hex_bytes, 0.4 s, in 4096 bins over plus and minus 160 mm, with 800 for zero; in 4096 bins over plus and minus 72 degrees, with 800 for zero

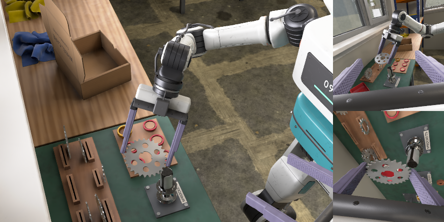R -49 925 724, -28 85 -44, 96 22 -18, 105. L 213 770 539, -71 14 69, 70 4 71, 128. Camera 1099, 0 73 69, 100 0 0

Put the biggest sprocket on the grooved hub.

8D1A998FE7B07929C83A0800800800800800800000
